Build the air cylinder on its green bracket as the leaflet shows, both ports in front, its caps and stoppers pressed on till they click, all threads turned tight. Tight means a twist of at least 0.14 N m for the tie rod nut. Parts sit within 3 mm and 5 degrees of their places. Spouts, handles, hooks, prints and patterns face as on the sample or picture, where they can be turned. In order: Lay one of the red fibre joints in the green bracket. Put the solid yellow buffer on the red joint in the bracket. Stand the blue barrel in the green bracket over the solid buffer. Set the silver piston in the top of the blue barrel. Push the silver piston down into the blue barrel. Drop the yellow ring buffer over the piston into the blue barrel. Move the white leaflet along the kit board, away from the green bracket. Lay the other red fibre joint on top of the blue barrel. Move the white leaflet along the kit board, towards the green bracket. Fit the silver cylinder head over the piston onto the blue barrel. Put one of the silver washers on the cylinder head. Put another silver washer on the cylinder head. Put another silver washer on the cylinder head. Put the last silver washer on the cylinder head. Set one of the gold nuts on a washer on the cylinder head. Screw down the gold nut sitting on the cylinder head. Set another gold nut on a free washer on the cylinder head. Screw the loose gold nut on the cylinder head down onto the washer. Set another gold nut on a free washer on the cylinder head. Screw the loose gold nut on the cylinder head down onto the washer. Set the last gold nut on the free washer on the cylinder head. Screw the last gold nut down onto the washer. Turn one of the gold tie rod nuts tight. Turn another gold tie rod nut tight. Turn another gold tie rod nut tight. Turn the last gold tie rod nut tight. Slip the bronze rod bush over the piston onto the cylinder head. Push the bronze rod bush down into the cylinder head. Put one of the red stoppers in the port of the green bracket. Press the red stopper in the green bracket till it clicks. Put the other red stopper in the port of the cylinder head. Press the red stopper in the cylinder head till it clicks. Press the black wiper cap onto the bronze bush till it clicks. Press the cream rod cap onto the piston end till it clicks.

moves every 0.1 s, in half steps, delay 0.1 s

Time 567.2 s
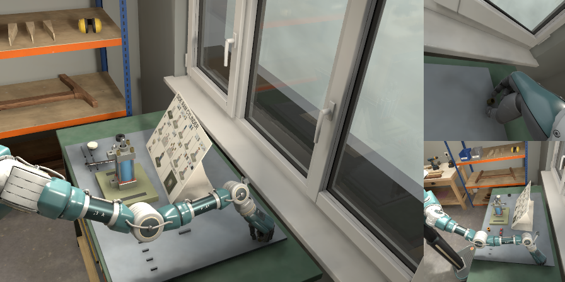C534 R559779512499600500597501476014t515526625i515567625m506544574r490540566l479539560e462727476

Rt500506500i500495500
hold
Rt500506500i500495500
Rt500505500i500495500
Rt500505500i500495500
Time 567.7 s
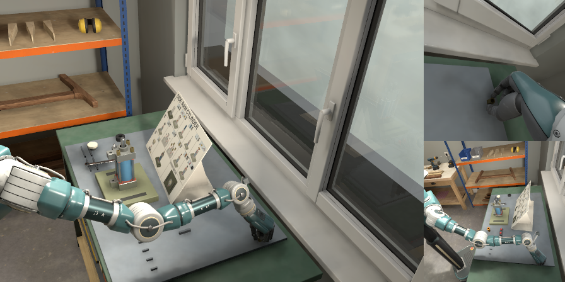C534 R559779512499600500597501476005t515533625i516561626m506544574r490540566l479539560e462727476

Rt500505500i500494500
Rt500503499i500497499
Rt501507497i501493497m500500499r500500499l500501499
Rt501511496i502490496m500500497r500500497l501500497
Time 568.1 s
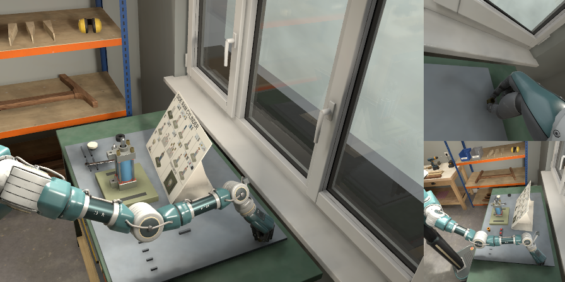C534 R559779512499600500597501476002t515534625i516559626m506544574r490540566l479539560e462727476

Rt501512496i502489496l501500497
Rm500500497r500500497l501500497
Rm500500497r500500497l501500497
Rm500500497r500500497
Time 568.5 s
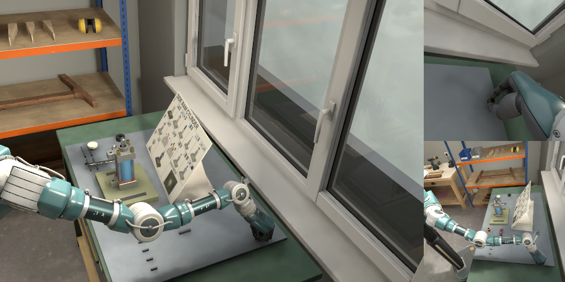C534 R559779512499600500597501476001t515535624i516558625m506544570r490540562l479539556e462727476

Rm500500497r500500497l500500498
hold
R492496496m500500497r500501497l500501498
R480494490
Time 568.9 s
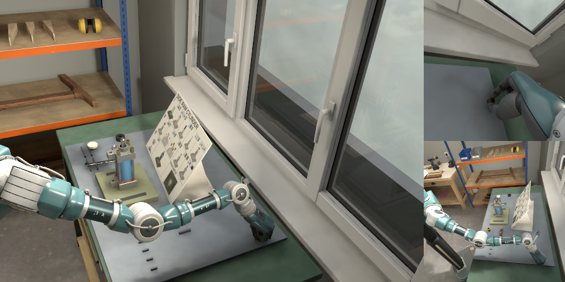C534 R559778512499600500597500476001t515535624i516558625m506544567r490540559l479539553e462727475

R464492481t502511496m500500497l500501498
R443488471
R427486462t502511497m500500497r500501499l500501499
R415484456e464554421
